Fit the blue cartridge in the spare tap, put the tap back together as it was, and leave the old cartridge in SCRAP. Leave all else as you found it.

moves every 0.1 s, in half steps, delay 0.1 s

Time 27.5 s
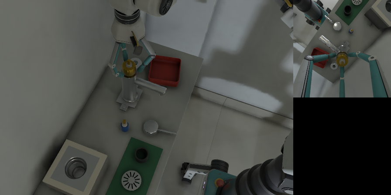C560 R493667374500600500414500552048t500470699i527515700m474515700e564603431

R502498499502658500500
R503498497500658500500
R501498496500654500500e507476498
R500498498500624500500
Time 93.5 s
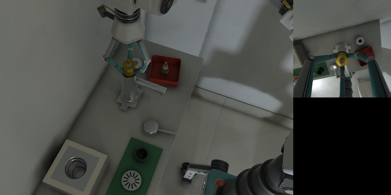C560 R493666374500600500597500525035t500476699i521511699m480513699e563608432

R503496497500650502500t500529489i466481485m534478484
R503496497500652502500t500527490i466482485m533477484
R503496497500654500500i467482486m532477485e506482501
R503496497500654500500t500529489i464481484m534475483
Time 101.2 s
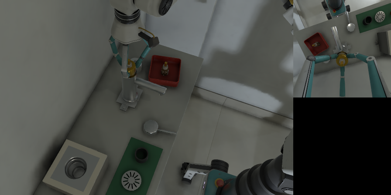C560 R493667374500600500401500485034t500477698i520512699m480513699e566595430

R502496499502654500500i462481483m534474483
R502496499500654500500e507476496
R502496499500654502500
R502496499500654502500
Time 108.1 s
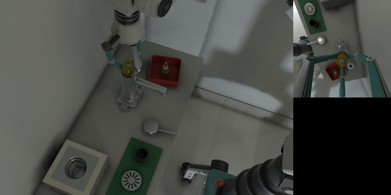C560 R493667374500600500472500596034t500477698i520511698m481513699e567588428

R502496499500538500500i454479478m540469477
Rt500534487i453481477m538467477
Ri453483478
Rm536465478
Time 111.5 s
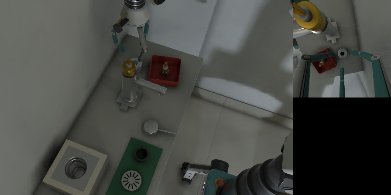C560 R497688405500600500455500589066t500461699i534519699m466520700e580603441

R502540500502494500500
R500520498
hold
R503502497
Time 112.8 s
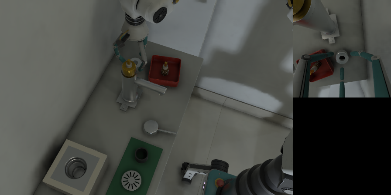C560 R497702405501600501454500589066t500461699i534519699m466520700e579609442

R501518496
R502510499
hold
hold
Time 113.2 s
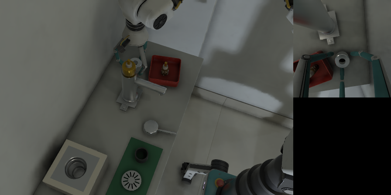C560 R497704405500600500454500589066t500461699i534519699m466520700e579610442

hold
Rt500505500i495498500m505497500
Rt500511500i491495500m510494500
Rt500512500i490494500m511494500
Rt500501500i499499500m502499500
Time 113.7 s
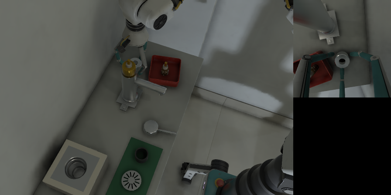C560 R497704405500600500454500589047t500470699i526515699m474515700e579610442

Rt500507498i490494498m510494497
Rt500516495i479488493m521488493
Rt500526492i468482488m532482488
Ri469482488
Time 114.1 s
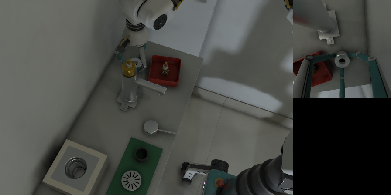C560 R497704405500600500454500589042t500473698i524514699m477514699e579610442

hold
Rm529482488
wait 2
R501476496500498500500
R501454496500494500500
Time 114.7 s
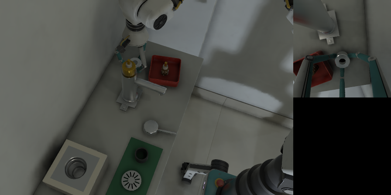C560 R497704405500600500454500589041t500473698i524514699m477514699e579610442

R501420496500484500500e508468500
R502396492500474500500e509456496
R501376488500462500500e510450494
R500366482500454498500e506450491
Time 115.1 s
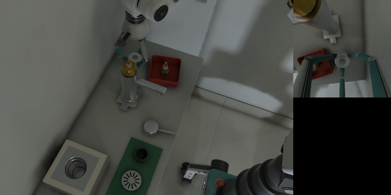C560 R497689404499600500443500582041t500473698i524514699m477514699e581604442

R498362475500446498500e498448485
R496362464500440498500
R493366451500438500500
R493372436500436500500
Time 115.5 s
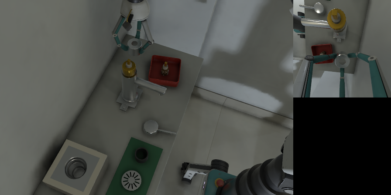C560 R496667399500600500420500560041t500473698i524514699m477514699e580595439

R490386421500440500500
R488402404500444498500e457454457
R488430396500452498500e452460453
R488456398500462500500e453470456
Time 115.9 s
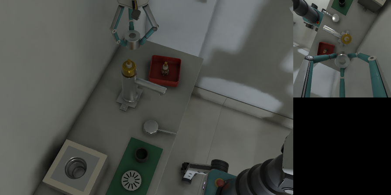C560 R494650386500600500405500530041t500473698i524514699m477514699e573587432

R491484420500474500500
R495496445
R497502470500494500500
R500502484500496500500t500523494i470480488m530483489
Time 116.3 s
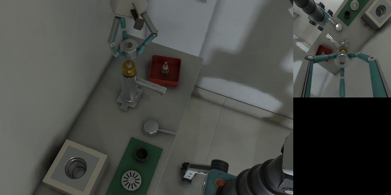C560 R493649375500600500402500519041t500473698i524514699m477514699e568585427

hold
hold
hold
hold
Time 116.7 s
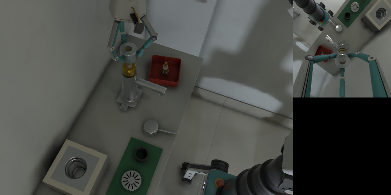C560 R493649374500600500402500518041t500473698i525513699m478514699e567585427

R502510499500500502500i468482488m528482489
R502524499499500504500
R502534499
R502536499
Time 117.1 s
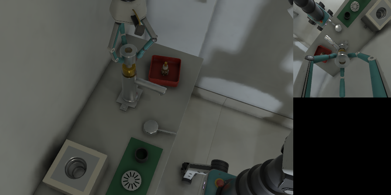C560 R493652374499600500402499518041t500473698i524514699m478513699e568587428

R502536499500502502500
R502536499
R502536499
R500536498
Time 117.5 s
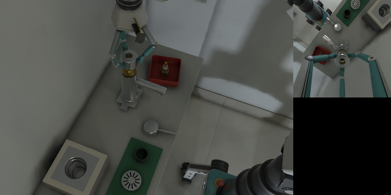C560 R493659375498600499402498519041t500473698i524514699m478513699e568590430

R501536496e499516506
R501536496e501514506
R503532497
R501524496
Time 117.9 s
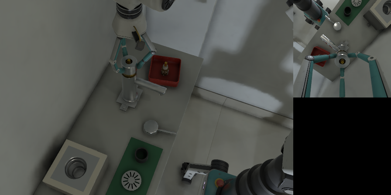C560 R493665375498600499402498519041t500473698i524514699m478513699e567592430

R501514496
hold
hold
hold
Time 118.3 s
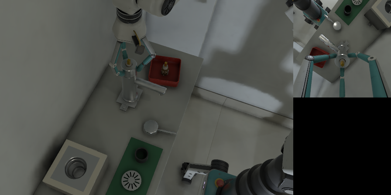C560 R493667375498600499402498519041t500473698i524514699m478513699e567593431

R502506499t500536488i454472477m544474478
R502514499t500546480i442466465m556467466
R502522499t500547480i442465464m557467465
R500526498
R500526498i442464464m557466465
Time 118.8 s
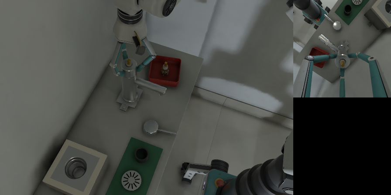C560 R493668375497600500402497519040t500474697i523514698m478514698e567594431

Rt500548478i441465463m558465463
Rt500550477i439464462m559465462
Ri439464461m560464461
hold
hold
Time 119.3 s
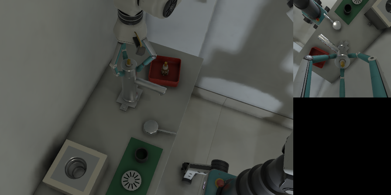C560 R493668375497600500402497519040t500474696i523514698m478513697e567594431

R501512496
R501502496
R501496496
R503494497
R503492497
hold
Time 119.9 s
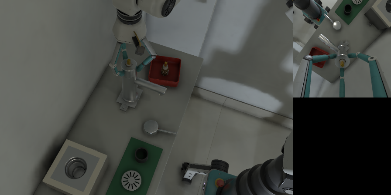C560 R493668375498600500402498519040t500473696i523514698m479513698e567594431

hold
Rt500540485i451471474m548472474
Rt500514497i482489495m518490495
Rt500499500i501500500m500500501
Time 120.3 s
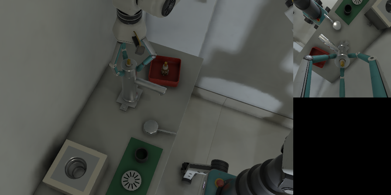C560 R493667375498600500402498519041t500473696i524515698m478513698e567594431

Rt500499500i501500500m499500500
Rt500498499i501501499m499500499
Ri501501499m499500499
Rt500497500i502501500m498501500
Ri502501500m498501500
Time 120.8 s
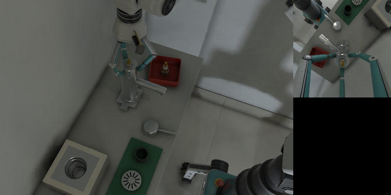C560 R493667375498600499402498519048t500469696i527516698m475515698e567594431

Rt500499500m499501500
Rt500499501i503501500m496502500
R501496496t500496502i504502501m494503501
R501478496t500493503i505503501m493504501
R501454496i504502501
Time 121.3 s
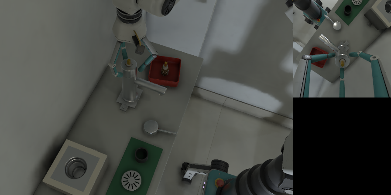C560 R493666375498600499402498519059t500464698i531519699m469518699e567593431

R502432499e510470494
R503420495500498500500t500499500e507464489
R511426482500494500500t500499500i501500500
R522440462500486500500
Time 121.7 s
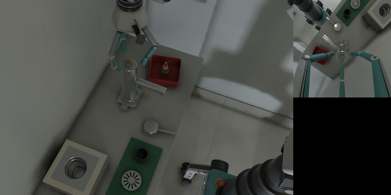C560 R493655374498600499402498518065t500461699i533519699m467519699e568588429

R539470431500474500500
R554500406502460499500
R561536393502448499500m499500500
R561566393502440499500e469518484
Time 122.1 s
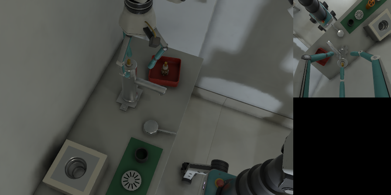C560 R500653361498600500400498498065t500461699i534519699m466519699e566586426

R554592406500434498500e466532488
R547610419500432498500
R539624435500432498500
R528632451500436498500
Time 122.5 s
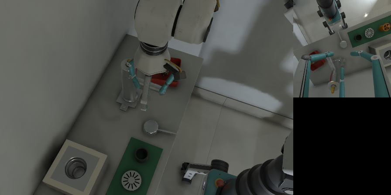C560 R508670348499600501408499462066t500461699i534519699m466519699e559592423

R521630466500446498500
R513620479500456500500
R508590485498470500500e485550501
R506560493500480500500e493532502
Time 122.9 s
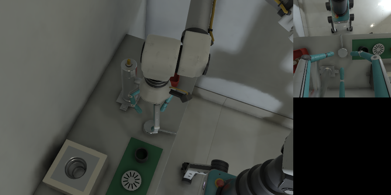C560 R511692343500600500423500437066t500461699i534519699m466519699e554604423

R503532497
R502518499
hold
hold
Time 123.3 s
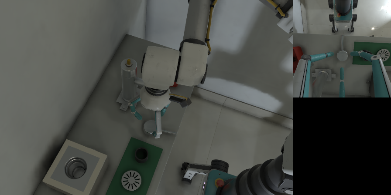C560 R511695343500600501424500434066t500461699i534519699m466519699e553606422

hold
R499514498
R499530498
R499546498
R500550498
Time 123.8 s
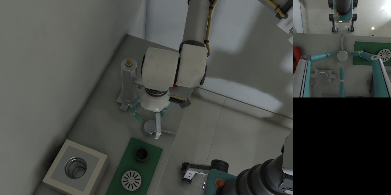C560 R511698343500600501424500435066t500461699i534519699m466519699e552609422

R502544499
R502530499
R503516497
R501508496
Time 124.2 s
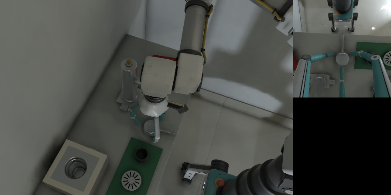C560 R511705343500600501424500435066t500461699i534519699m466519699e552612422

hold
hold
hold
Rt500505500i495497500m505498500
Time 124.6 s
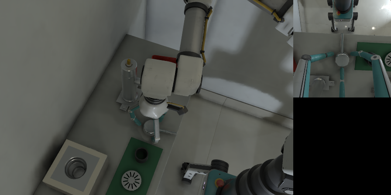C560 R511706343500600501424500435066t500461699i534519699m466519699e551613422

Rt500511500i490495500m510495500
Rt500512500i490494500m510494500
Rt500502500i497498500m503498500
Rt500509498i487493497m512493497
